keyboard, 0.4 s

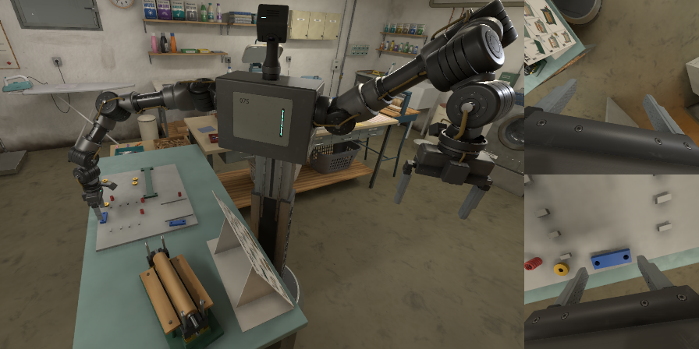R -706 790 917, 0 100 0, 38 0 -92, 82. L 362 311 419, 0 100 0, 94 0 -35, 110. Base. Camera 1668, 2 52 85, 100 -5 0

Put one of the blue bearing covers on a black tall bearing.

R> d1 f25
